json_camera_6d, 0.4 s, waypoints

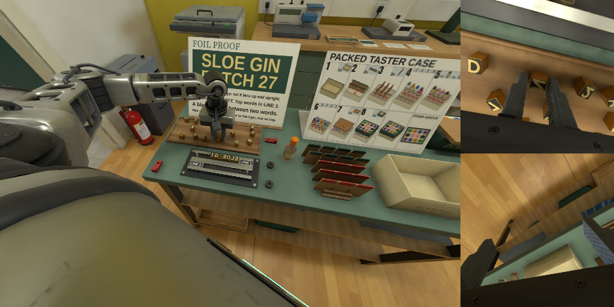R 418 156 129, 0 62 79, -85 -41 32, 110. L -42 -61 590, 0 61 79, -98 -14 11, 25. Base. Head 31 52. Camera 453, 0 -62 -79
{"right": {"position": [0.418, 0.156, 0.129], "rotation": [-0.522, 0.672, -0.525, -0.853, -0.411, 0.322], "gripper": 0.110}, "left": {"position": [-0.042, -0.061, 0.590], "rotation": [-0.179, 0.777, -0.603, -0.984, -0.140, 0.111], "gripper": 0.025}, "base": [0.000, 0.000, 0.000], "head": [0.550, 0.907]}

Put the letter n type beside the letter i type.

{"right": {"position": [0.417, 0.155, 0.129], "rotation": [-0.522, 0.672, -0.525, -0.853, -0.411, 0.322], "gripper": 0.110}, "left": {"position": [-0.042, -0.063, 0.587], "rotation": [-0.179, 0.778, -0.603, -0.984, -0.140, 0.111], "gripper": 0.015}, "base": [0.000, 0.000, 0.000], "head": [0.549, 0.907]}
